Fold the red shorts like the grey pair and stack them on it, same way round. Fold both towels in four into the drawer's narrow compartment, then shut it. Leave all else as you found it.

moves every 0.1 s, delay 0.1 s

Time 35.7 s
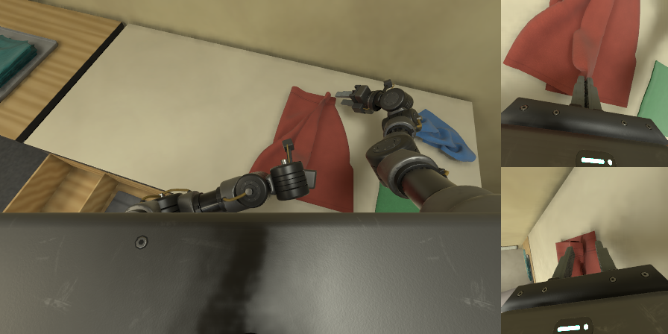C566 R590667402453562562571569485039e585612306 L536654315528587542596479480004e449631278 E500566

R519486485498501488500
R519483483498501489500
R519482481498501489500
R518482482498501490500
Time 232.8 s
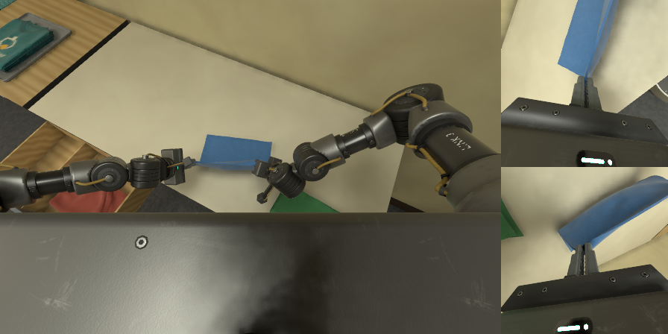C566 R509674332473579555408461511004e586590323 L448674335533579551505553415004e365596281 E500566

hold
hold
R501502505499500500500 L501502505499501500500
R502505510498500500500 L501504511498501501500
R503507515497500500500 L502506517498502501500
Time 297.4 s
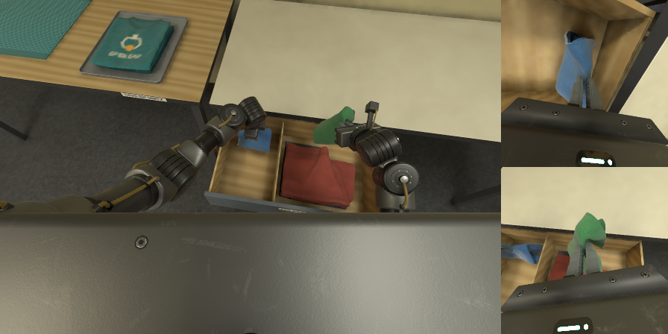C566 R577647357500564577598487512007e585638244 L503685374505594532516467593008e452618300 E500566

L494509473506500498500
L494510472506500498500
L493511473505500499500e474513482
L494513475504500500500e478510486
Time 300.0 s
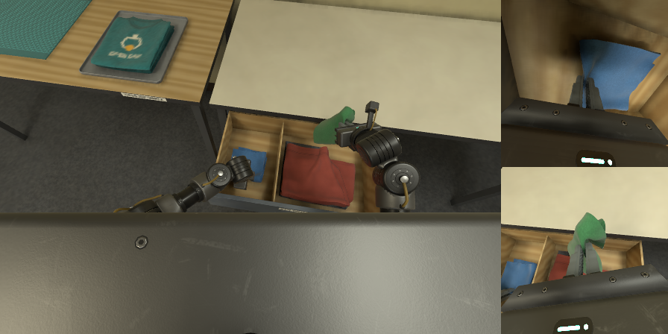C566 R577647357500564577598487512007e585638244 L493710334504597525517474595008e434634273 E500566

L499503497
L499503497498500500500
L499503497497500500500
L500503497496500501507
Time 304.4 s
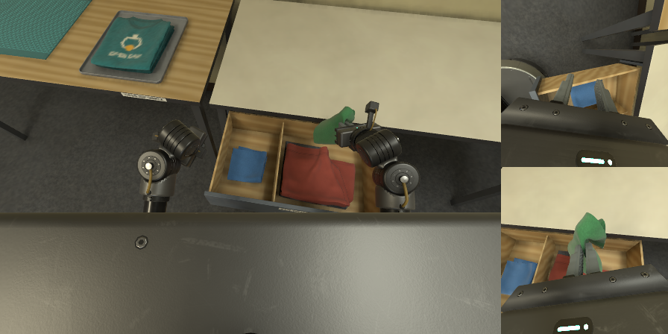C566 R577647357500564577598487512007e585638244 L453660339495593536548470583040e439639253 E500566

L460495509502505504500
L460496509502504504500
L462497509502504503500
L467498507502503503500
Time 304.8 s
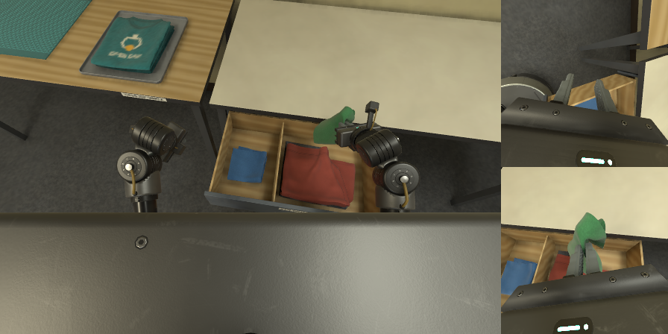C566 R577647357500564577598487512007e585638244 L437658343493592540555470578040e440639253 E500566

L479499504
L491499502501501501500
hold
L500500500
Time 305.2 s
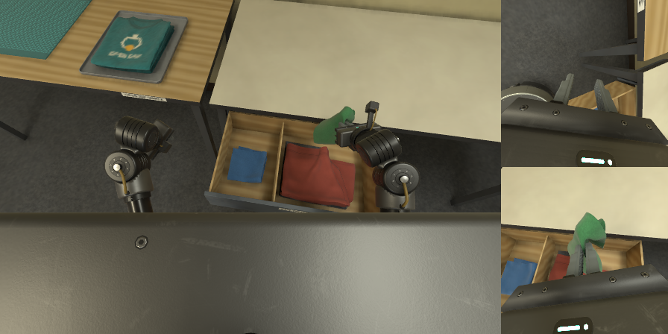C566 R577647357500564577598487512007e585638244 L428658345493591541558470576040e441639254 E500566

hold
R497500501500498498500
R492500502499496496500
R488500504499493493500
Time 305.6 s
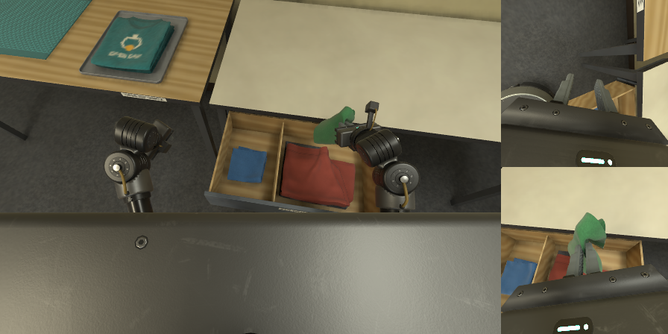C566 R577647357500564577598486512007e585638244 L428658345493591542558470576040e441639254 E500566

R485499505498492492500
R484499506498491491500
R482499506498491490500
R480500506498490489500
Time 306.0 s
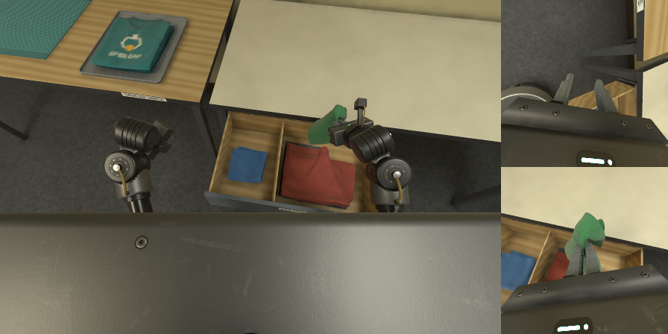C566 R571647359499566575595477522007e585637248 L428658345493591542558470576040e441639254 E500566

R478500506498489489500
R478499507498488489500
R476500508498488488500
R475500508498488487500
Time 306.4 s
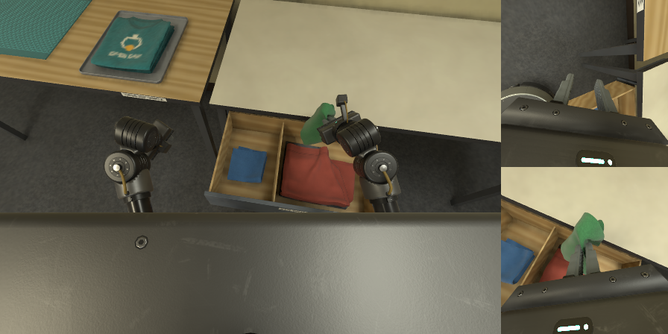C566 R563647362498569573586465536007e590636254 L428658345493591542558470576040e441639254 E500566

R474501508497488487500
R473500508497487487500
R471500509497486486500
R471500509497486486500
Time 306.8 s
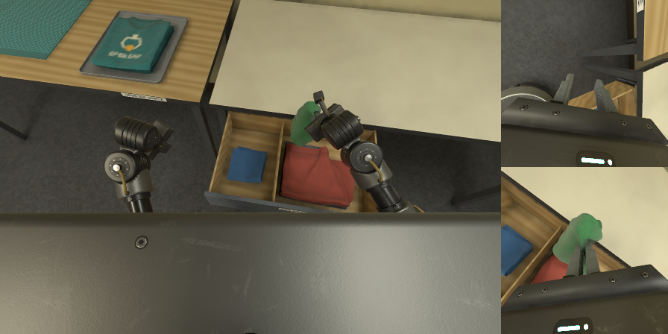C566 R553647365499571570572452550007e596631266 L428657345493591542558470576040e441639254 E500566

R471500509497486486500
R469500509497487488500
R467500510496489491500
R463501511495492493500
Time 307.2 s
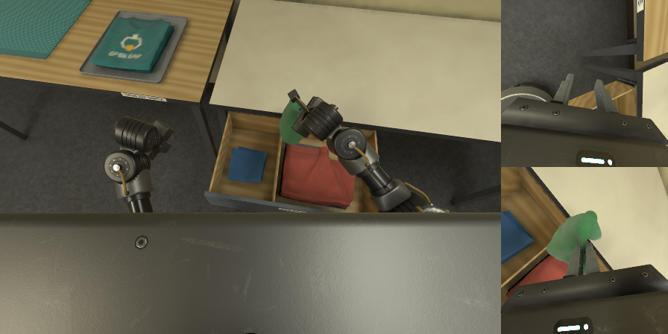C566 R542647369500574567552443564007e594628278 L428658345493591542558470576040e441639254 E500566

R458501512495492494500
R457501513495492494500
R457502513494492495500
R459502512495493495500
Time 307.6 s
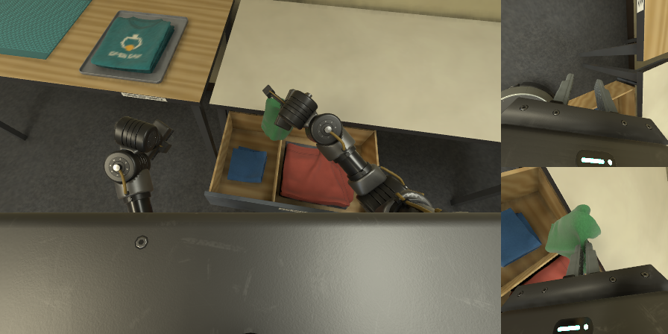C566 R527648373499578562539443572007e581626288 L428658345493591542558470576040e441639254 E500566

R461502511495493495500
R465503510495493495500
R470504509495493495500
R477504507495493495500
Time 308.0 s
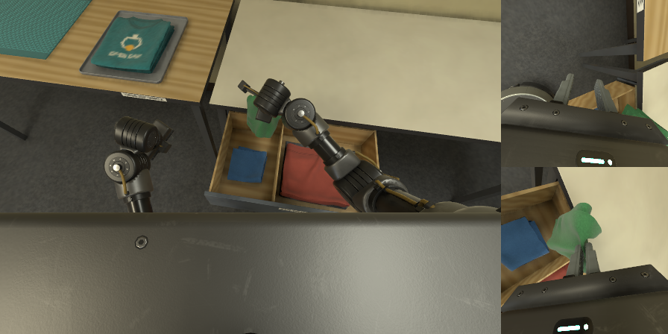C566 R511649378499583556528446580007e566623296 L428658345493591542558470576040e441639254 E500566

R484504505495493496500
R490506502495495496500
R496509501494497497500
R499514500493499497500
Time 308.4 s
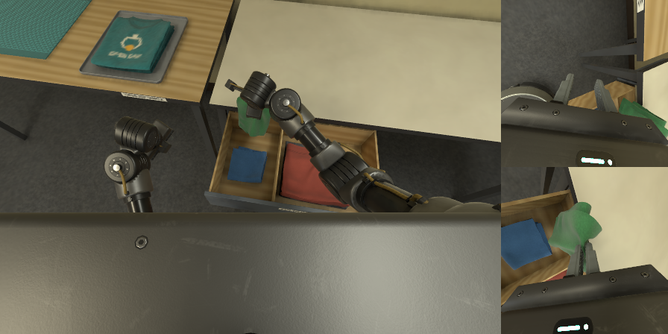C566 R504651380500586550518451585007e558620300 L428658345493591542558470576040e441639254 E500566

R500520500492500498500
R500525500493501497500
R500527499493501498500
R501526499494501498500
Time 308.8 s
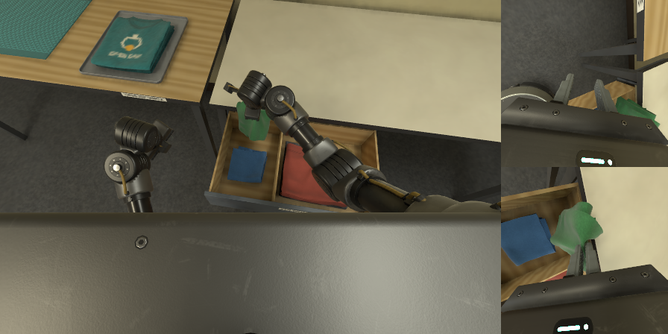C566 R504658380503591542516459590007e553618301 L428658345493591542558470576040e441639254 E500566

R501524500494500498500
R500518500496500498500
hold
R500502499
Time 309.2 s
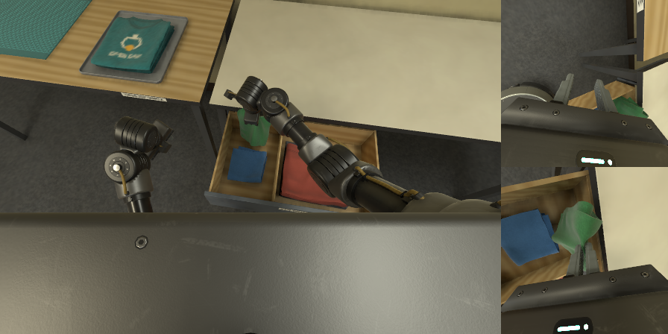C566 R504668380506594534516465592007e550616303 L428658345493591542558470576040e441639254 E500566

hold
hold
hold
R500500500499500500500
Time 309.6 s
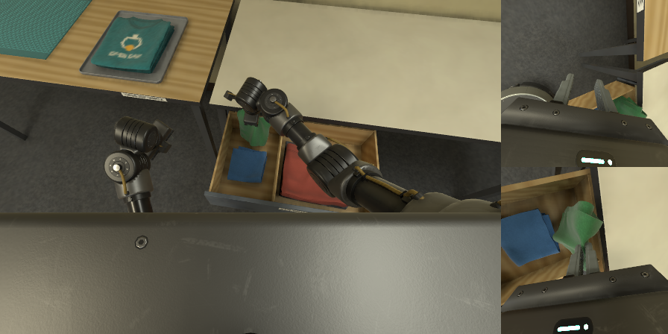C566 R504668380506594534516465592007e550616303 L428658345493591542558470576040e441639254 E500566

hold
hold
hold
hold
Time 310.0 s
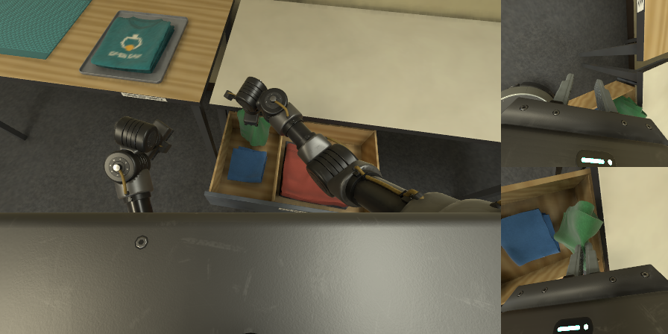C566 R504668380506594534516466593007e550616303 L428658345493591542558470576040e441639254 E500566

hold
hold
hold
hold
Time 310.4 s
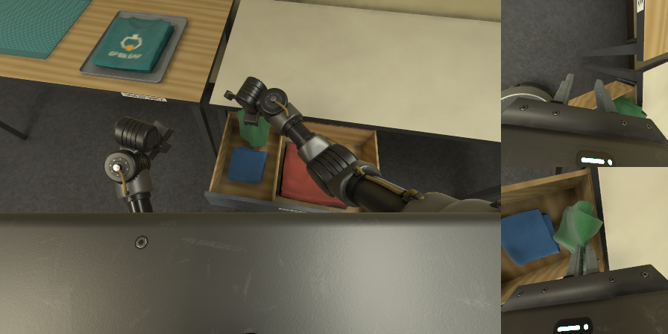C566 R504668380506594534516466593007e550616303 L428658345493591542558470576040e441639254 E500566

hold
hold
hold
hold
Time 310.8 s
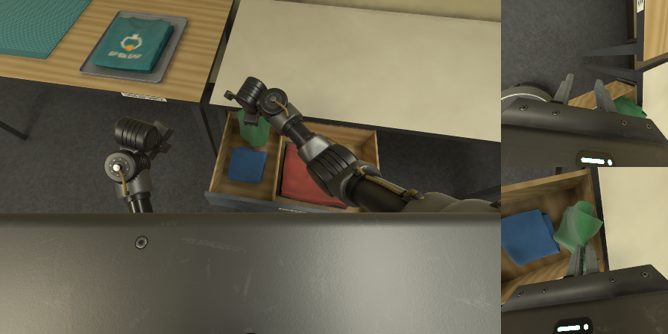C566 R504668380506594534516466593007e550616303 L428658345493591542558470576040e441639254 E500566

hold
R500506498
R499511497
R499516494
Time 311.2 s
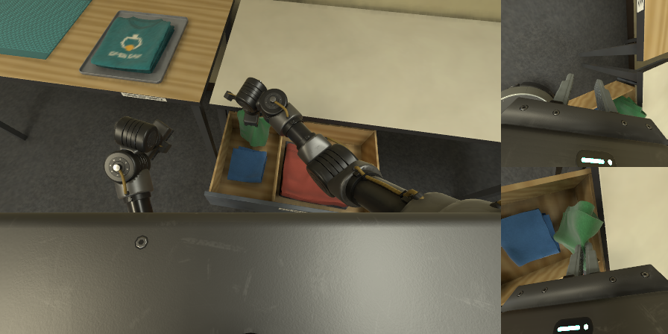C566 R504670380506594534516466593007e550616303 L428658345493591542558470576040e441639254 E500566

R498516493500500501500
R499516491
R498514490
R497512487501500500500
